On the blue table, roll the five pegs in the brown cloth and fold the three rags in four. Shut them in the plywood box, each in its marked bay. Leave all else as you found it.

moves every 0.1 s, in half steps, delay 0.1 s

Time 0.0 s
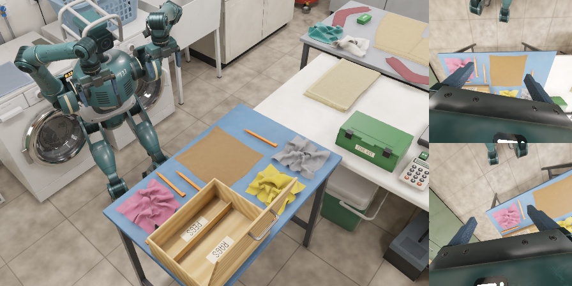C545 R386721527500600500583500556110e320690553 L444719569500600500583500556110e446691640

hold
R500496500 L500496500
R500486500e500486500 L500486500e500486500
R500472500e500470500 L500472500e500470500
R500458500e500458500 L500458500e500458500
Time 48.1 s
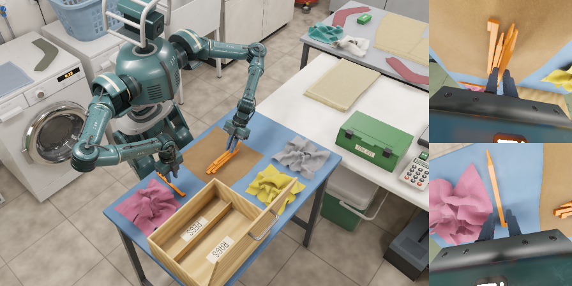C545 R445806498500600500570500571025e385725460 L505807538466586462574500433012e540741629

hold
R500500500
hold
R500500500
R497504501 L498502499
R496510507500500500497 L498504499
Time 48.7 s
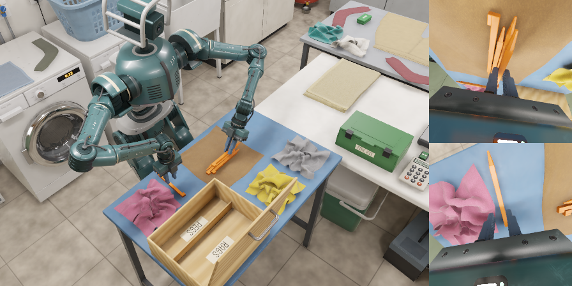C545 R444806497500600500572500569025e383725460 L504807537466586462574500433012e540741628

R492520512 L496510499
R490530516 L495514496
R490534518500498500500e515514501 L495518496
R490536516e516514501 L496518494
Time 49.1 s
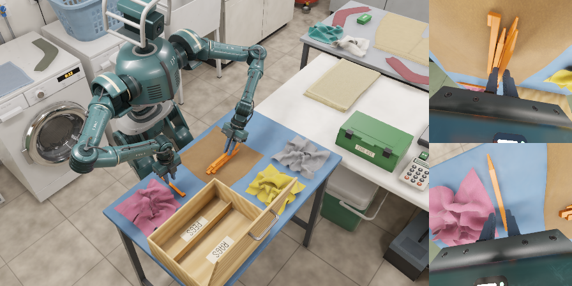C545 R442810500500600500572500569022e384727460 L503809536466586462574500433012e540742627

R494536511e516514501 L497518497
R496536507e512520502 L499516497
R499530504e506518500 L500514500
R500518500e506512502 L500506500
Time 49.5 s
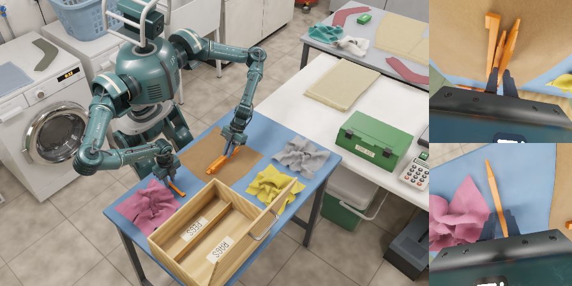C545 R441817502500600500571500570022e387731460 L503813536466586462574500433012e540744626

Re504502501
R498502499
hold
L500502500
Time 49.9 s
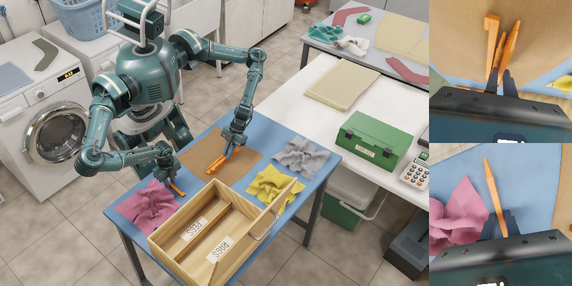C545 R441819502500600500572500570022e387732460 L503814535466586462574500433012e540744626

R500500500500500500486 L500502500500500500510
L500500500500500500505
hold
hold
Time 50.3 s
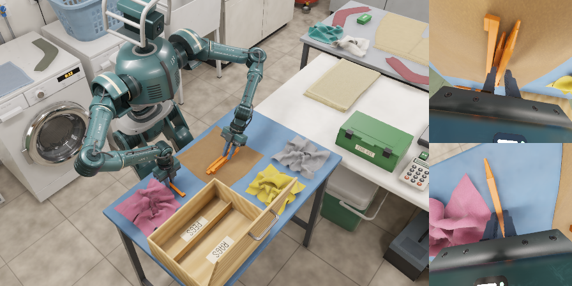C545 R441819502500600500572500570012e387732460 L503814535466586462574500433018e540744626

L500500500
R500500500500500500496
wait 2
R501488503 L501492503
R505472504 L503484503
R511456506500496500500 L506470506
R518448510500490500500 L510462508503500499500
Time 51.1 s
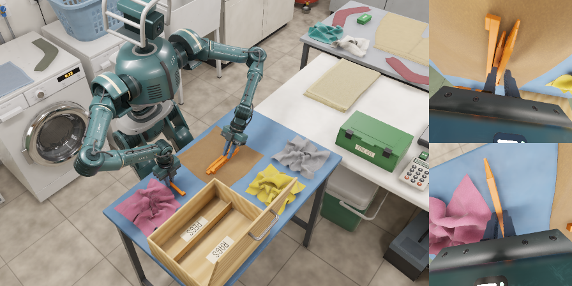C545 R441817503500600500572500570012e387731460 L503812536466586462574500433017e540744626

R528458518500482500500 L520464509506500496500
R535476522500474500500 L529476508508500494504e505474498
R540492524499468502500 L538488507510500491500
R543496528500466500500e566494506 L544496507513500487506
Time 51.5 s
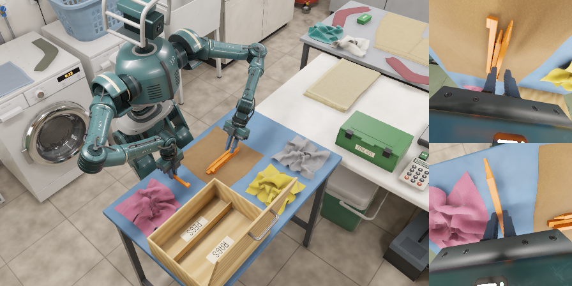C545 R446809506500600500563500578012e392727460 L507806538468588465574500433018e541739628

R543498528500464500500e565494507 L547500505515500486500
R543500528501464498500e559492512 L547500505515500486503
R543500528501464498500e557500513 L549500506515500486500
R542500527500464500500e554500514 L549500506515500486500
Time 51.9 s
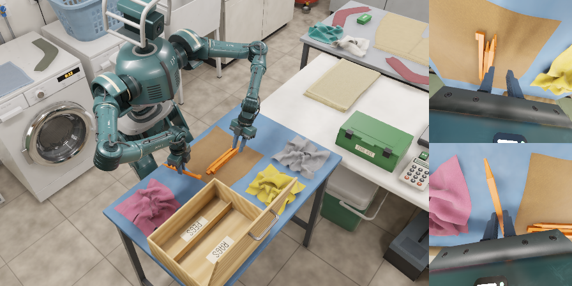C545 R455808511500600500541500591012e406726462 L516805539476594474574500433027e541735625

R542500527500464500500e554500516 L547500505515500486500
R542500527500464500500 L547500505515500486505
R542500527501466498500 L547500505515500486500
R542500527501466498500 L548500508515498486503
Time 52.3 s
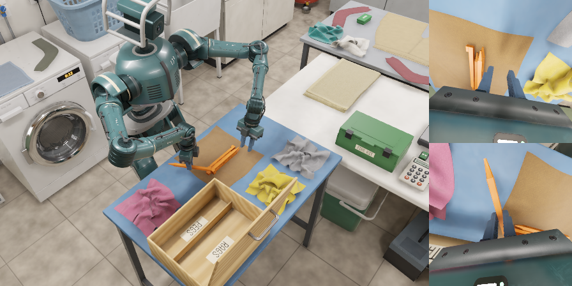C545 R464808517499600500516500599012e417726465 L526805540485598485574501433032e541733621

R542498527500464500500 L546500507515498486500
R543498528500464500500 L547498505513500486500
R543498528500464500500 L540498505513500487500
R543500528501464498500 L532498505510500491500
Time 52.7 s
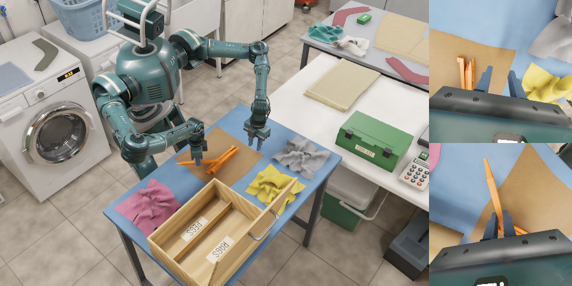C545 R472808523500600500490500600012e427726470 L536805542495600495574500433035e541731617

R542500525499464497500 L518500502506500494500
R542500527498466499500e542496527 L508500501
R543498528500464500500e542496531
R543498528500464500500
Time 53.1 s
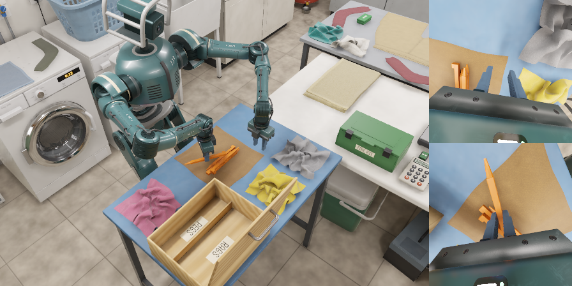C545 R481808529500600500465500594012e435727475 L540805542500600500574500433035e541730615

R543498528501464498500
R542500527501466498500
R542502525500466500500
R540506524500466500500
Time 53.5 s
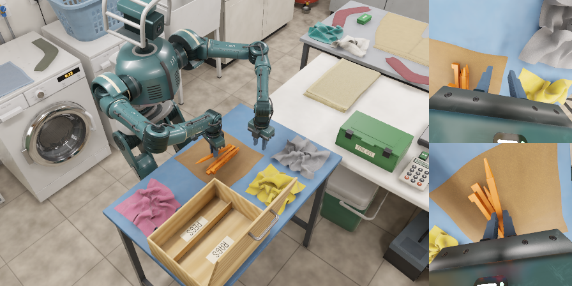C545 R490808534500600500442500582012e443727482 L540805542500600500574500433035e541730615

R533520522500472500500
R521534513501482498500
R511538506501490498500
R504532501
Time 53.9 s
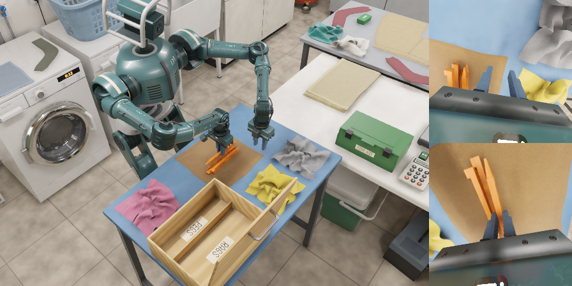C545 R497812539500600500427500569012e448731488 L540805542500600500574500433035e541730615

R500520500
hold
hold
hold
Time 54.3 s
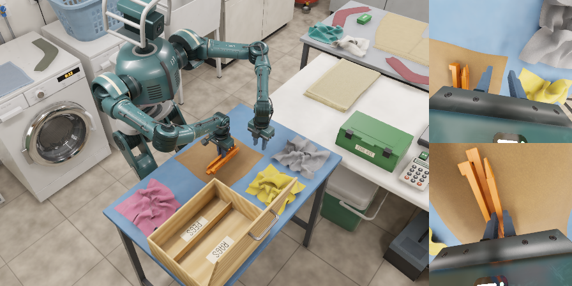C545 R497816539500600500426500567012e449734488 L540805542500600500574500433035e541730615

R500500500500500500510
R500500500500500500505
hold
hold
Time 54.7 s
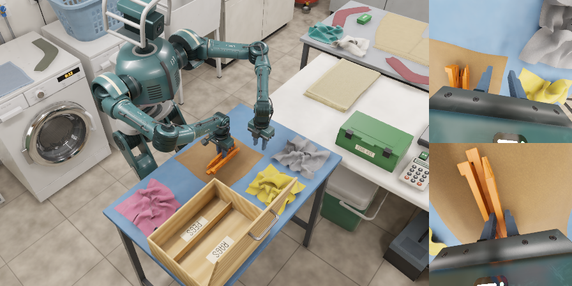C545 R497816539500600500426500567017e449734489 L540805542500600500574500433035e541730615

hold
hold
R500494500e505488504
R500488500e502488501
R502476501e501482498
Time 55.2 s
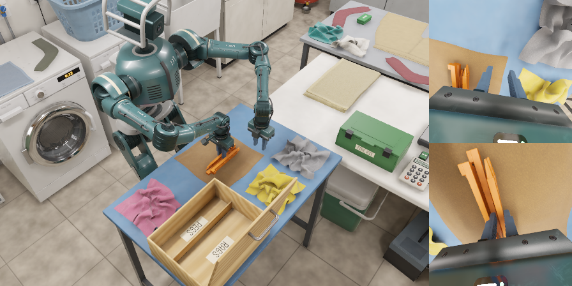C545 R497816539500600500426500567017e449733489 L540805542500600500574500433035e541730615

R500470500e498484495
R503468492 L497500497
R505472480500500500505 L494500494500500500503
R511482461 L487504487
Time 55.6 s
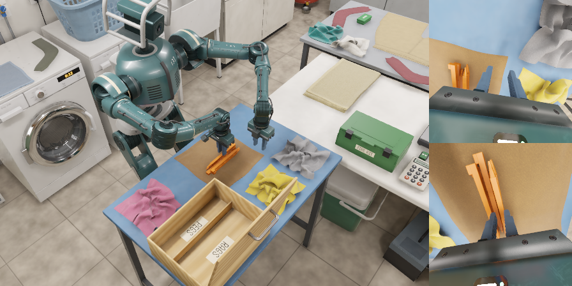C545 R498810538500600500426500567018e448730488 L540804542500600500574500433035e541730615

R517490444500500500505 L482506483
R519498432 L479508480e496500475
R520500429500498500505 L478508478e495500477
R521500427 L478508478e495500477
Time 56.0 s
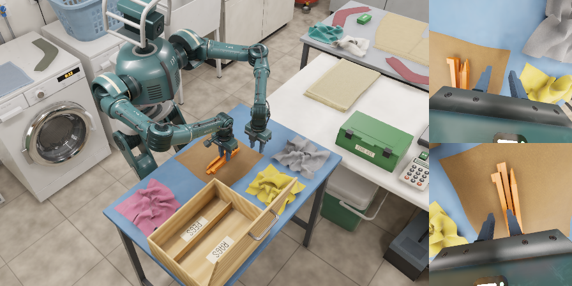C545 R501808526500600500426500567031e445729484 L536806538500600500574500433038e541731611

R522502429498500499505 L478510478
R519504431498500499500 L480512478
R519508439 L479516480
R514522454 L484528486
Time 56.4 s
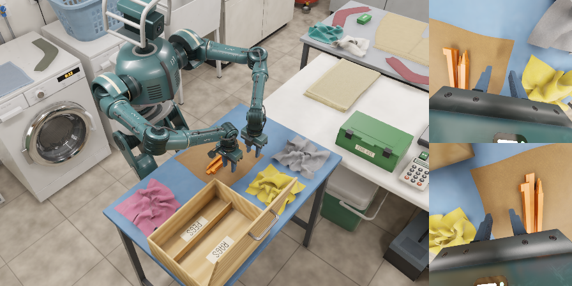C545 R505808512500600500426500567037e442729481 L532808534500600500574500433038e539731606

R508536471 L491538490
R505538485e504516506 L497538497
R502528494 L498530499
R500514500 L500516500
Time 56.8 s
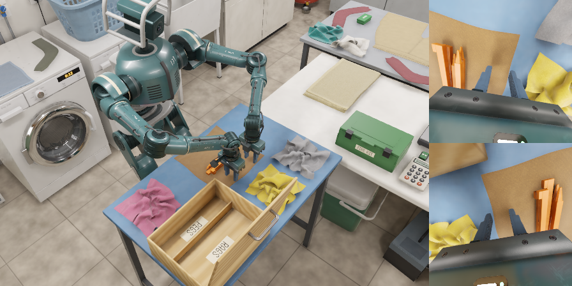C545 R507815506500600500426500567037e441733481 L530815532500600500574500433038e538735603

hold
hold
R499504502 L499502502
R497506503 L499506502
R494512506 L497510503
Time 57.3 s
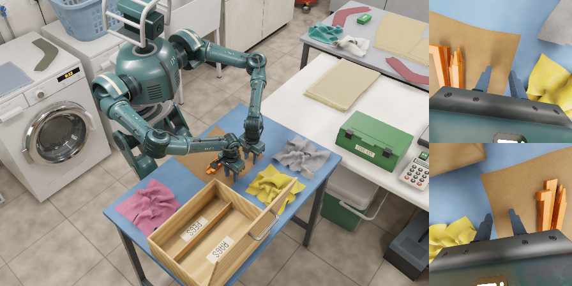C545 R507817507500600500426500567037e442734481 L530817532500600500574500433038e538736602

R491514508 L497512503
R492512506 L497510503
R494508504 L499508504
hold
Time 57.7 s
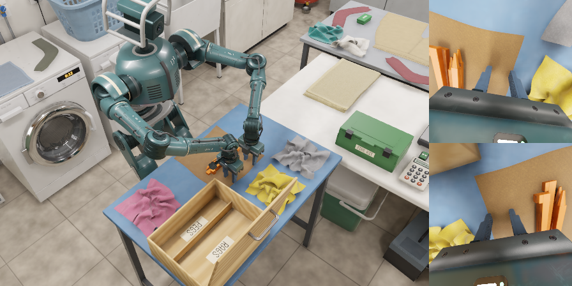C545 R505819508500600500426500567037e441735481 L530819533500600500574500433038e538738603

hold
R500500500
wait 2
R500502500 L500502500
R500506500 L500506500
R500508500 L498508499
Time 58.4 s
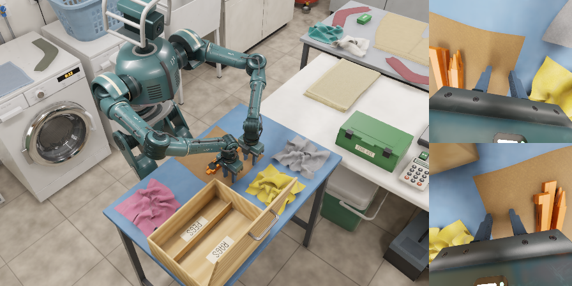C545 R505819508500600500426500567037e441736481 L529819533500600500574500433038e538738603

R500508500 L498508499
R500508500 L500508500500498500500
R500508500500500500494 L500508500500498500493
R499508502 L497508501
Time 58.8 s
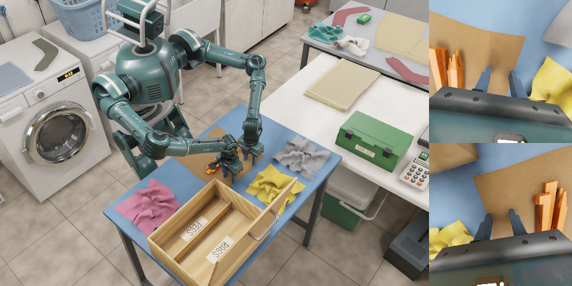C545 R505820508500600499426500567037e441736481 L529820533500600500575500434038e538738603

R497508503500500500493 L497508503500500500490
R495508502 L496508505
R495508502502500501495 L496508505500500500495
R494506504 L496508507
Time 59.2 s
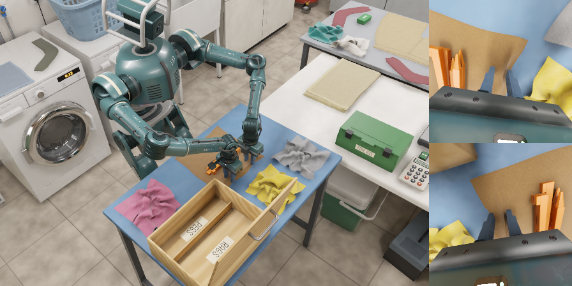C545 R505820509500600499426501567022e441736481 L529820533501600500575499434022e538738603

R494508504499500502494 L496508507502502501494
R494508504 L494508506
R494506504500500500495 L496506507502500501495
R492506506502500501500 L494508506
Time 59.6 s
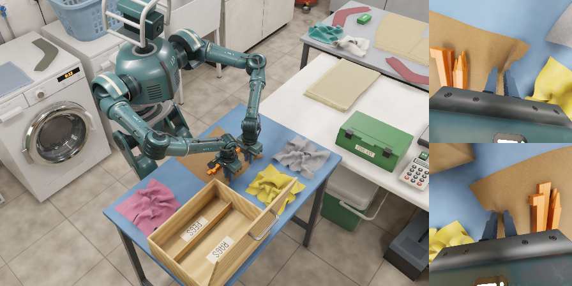C545 R504820509500600499426501567011e441736481 L528820534501600500574499433011e538738604

R492506504502500501497 L496508507500500500497
R494508504 L494508506
R494508504499500502495 L495508509502500501495
L495508509
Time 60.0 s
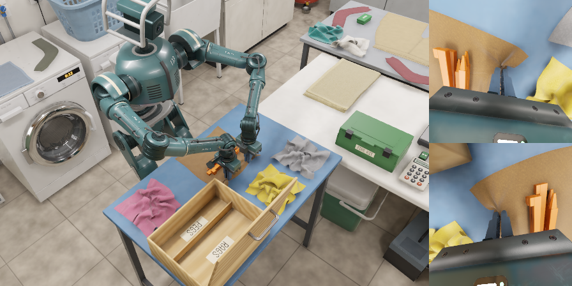C545 R503820510500600500426501567002e441736480 L527820535501600499575499433002e538738604

R494506504 L496508507
R494508504502500501500
L498508506
R496506501
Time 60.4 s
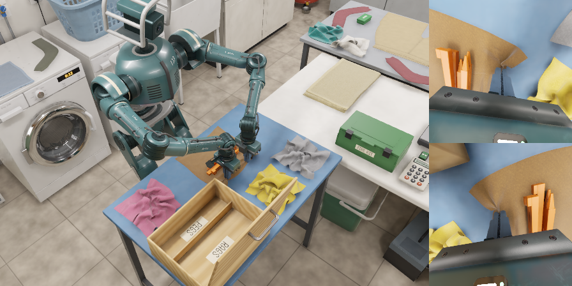C545 R503820511500600499426501567002e441736480 L527820535501600499575499434002e538738605

hold
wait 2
R496504499 L498504506
R496498501 L497500509
R493488502 L494490511
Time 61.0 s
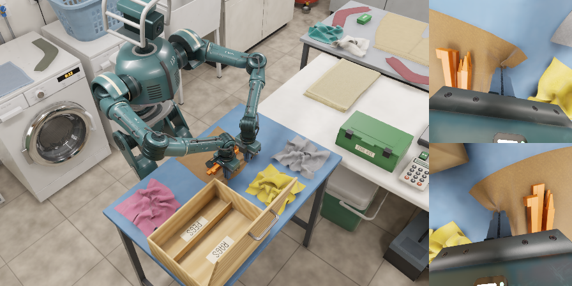C545 R502820511500600500426500567002e440736480 L526820535501600499575499434002e538738605

R490480503 L494480513
R488474504496498499500 L492474512498500499500
R488474504495498496500 L490474511495500496500
R487474506492500493500 L492474512494500492500
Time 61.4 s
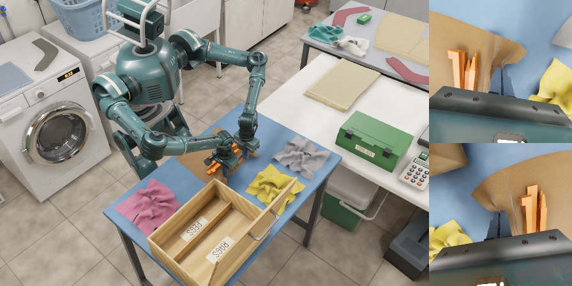C545 R501816512501600500425501566002e439733479 L525816538500600499575499433002e539736607

R487478508491500490500 L490476511493500489500
R484480509489500490500 L489478513491500489500
R483482511489502490500 L489480515489500488500
R483482513487502489500 L486482516490500486500
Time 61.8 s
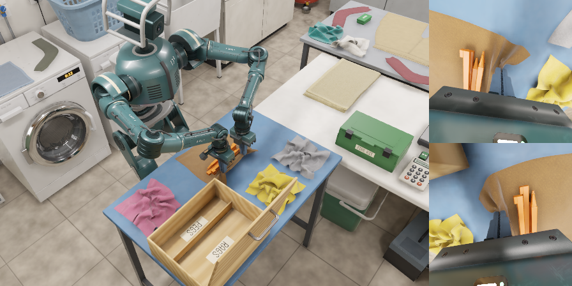C545 R498811514508600494425510566002e437729477 L522811540507600494574491434002e540734611

R481486513487500489500 L485486518490500486500
R478488514487500489500 L483488518490500486500
R478492514487500487500 L483492518487500487500
R478496514487500487500e503484503 L483494519487500487500
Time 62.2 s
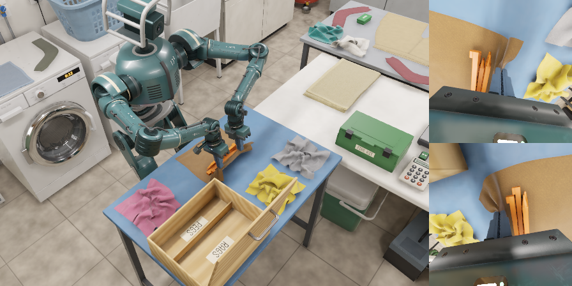C545 R495808517516598486427522565002e436726476 L519808543516598486573479435002e541732615

R478498516487500487500e506488506 L482496521490500486500e501500511
R478500516487500489500 L483500519490498486500e501498504
R478504516487502489500 L483504518488498485500e499508504
R478510514487502489500 L483510519488500485500e499514504
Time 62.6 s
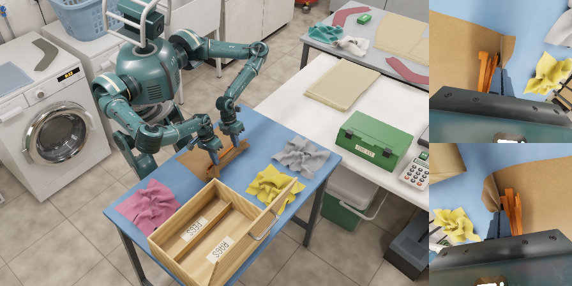C545 R491807521526594478429534562002e437724477 L515807546524594478570467437002e541732618

R480510514487500487500 L484510522488500485500e498520506
R480512514486500487500 L485512520488500485500
R481514513486502487500 L486514516490498486500
R482518511485502489500 L488516517490498486500
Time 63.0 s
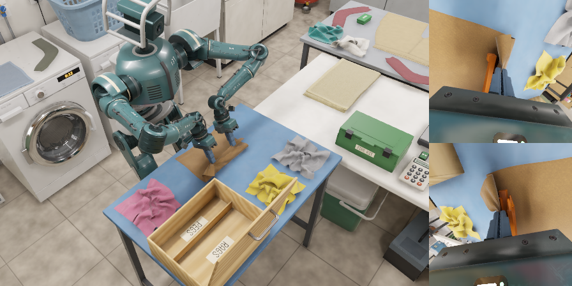C545 R487809524535589470433545559002e440726479 L511809550533589469566455440002e541736619

R482518509487502489500 L489516515490500486500
R487514506490500492500 L492514512491500489500
R490510503493500496500 L495510509494498492500
hold
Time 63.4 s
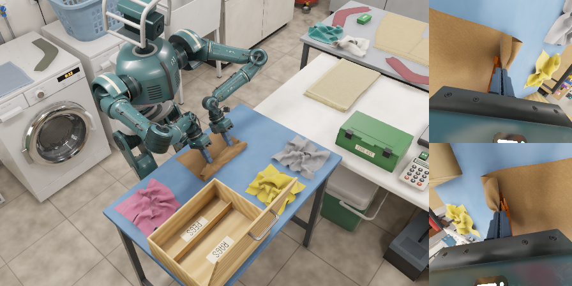C545 R484812527542583464438555555002e444730483 L508812552540583463562445444002e540741618

R496502499498502499500
hold
hold
R497502497
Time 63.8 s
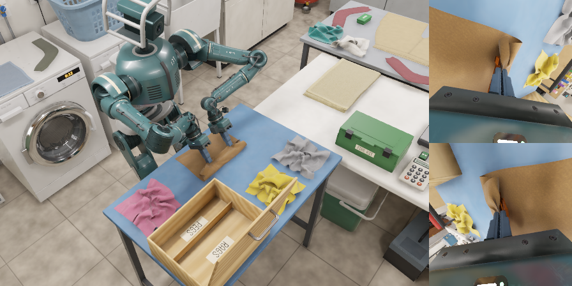C545 R484812527543582463438557554002e444731483 L508812553542582462562443445002e540742618

hold
hold
L501502503
R496502499 L501502504
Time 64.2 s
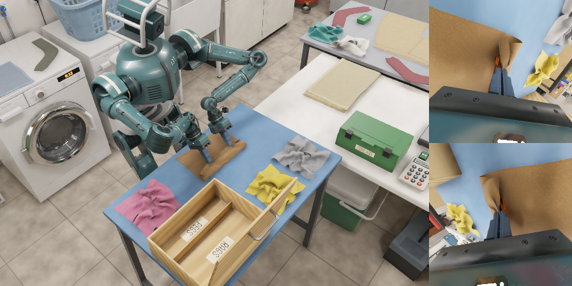C545 R484812527543582463438557554002e444731483 L508812553542582462562443445002e540742618

R494504500 L498504506
R491504501497502501500 L496504507
R490506503 L496506507501500498500
R490506503 L496506507
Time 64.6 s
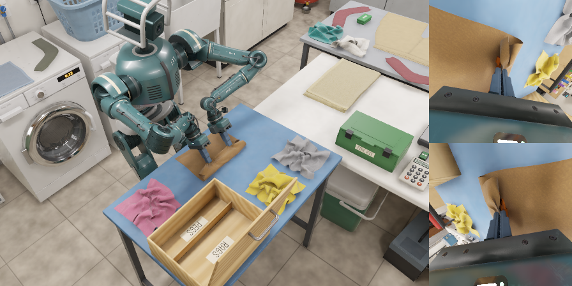C545 R483813527543582462438557554002e445731484 L507813553542582462562443445002e540743618

R493508502 L497508508
R494510500 L498510506
R494510500 L500510506
R494510500499502502500 L501508504503498499500
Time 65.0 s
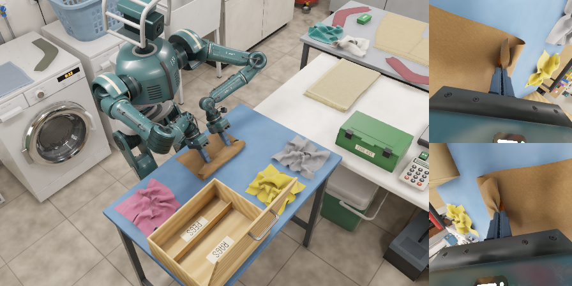C545 R482813528543582462439558554002e445732484 L506813554542582461561443445002e539744618

hold
hold
R498508495
hold
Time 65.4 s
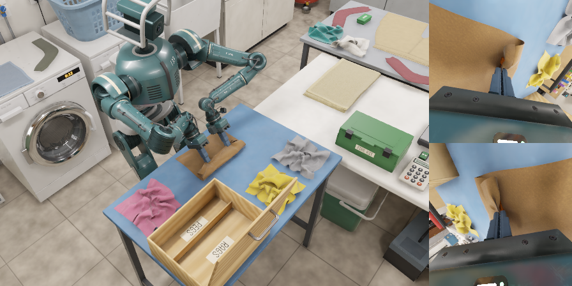C545 R482813529543581461439558554002e445733485 L505814554543582462561443445002e539745617

R500500500500500500500 L500500500500500500500
hold
hold
hold
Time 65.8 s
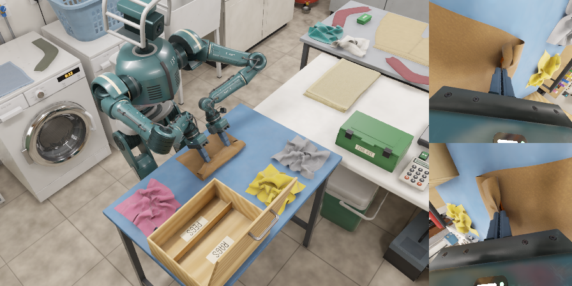C545 R482813529544581462439558554002e445733485 L505814554543582462561443446002e539745617

hold
R500500500500500500500 L500500500
hold
hold
hold
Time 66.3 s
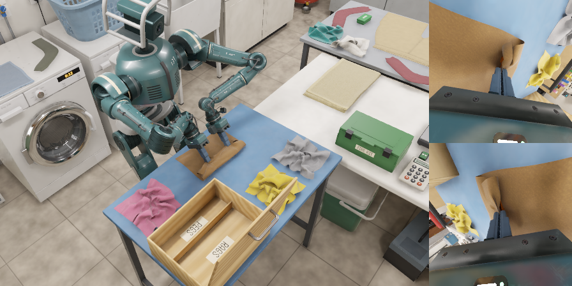C545 R482813529544581462439558554002e445733485 L505814554543582462561443445002e539745617

R500500500 L500500500
hold
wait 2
R500500500500500500510 L500500500500500500510
R499504497499500502504 L502502501500500500504
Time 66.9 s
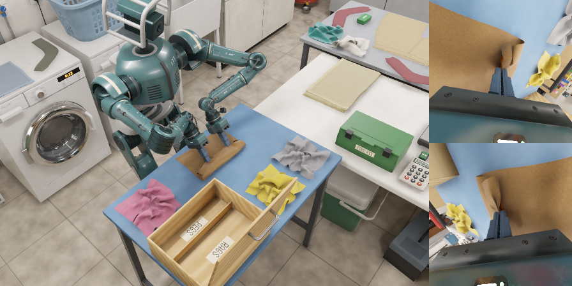C545 R482813529544581462439558554003e446733485 L505814554543582462561443445003e539745617

R496508494499502502500 L504504501501500498500
R496508494499502502500 L503504503
R497508497499502502506 L501504503500500500506
R499506497 L502502501
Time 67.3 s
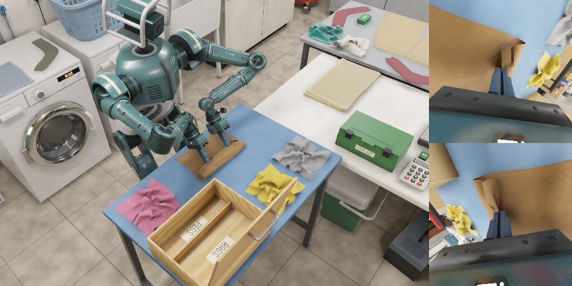C545 R482814529543582461439558554003e445733485 L506814555543582462561442445003e539745617

R500504500500500500507 L500500500500500500507
R500500500
R498500499500500500505 L498498499500500500505
R497496501 L497494501
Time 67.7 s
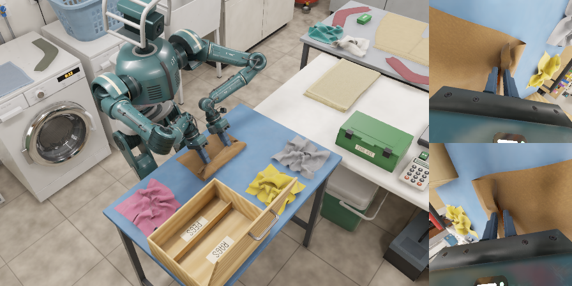C545 R481814528543582461439558554018e445734485 L506814555543582462561443445018e539745618

R494490504500500500504 L494490504500500500504
R493484508 L493484508
R490480511500500500505 L490480509500500500505
R490476511 L488476511
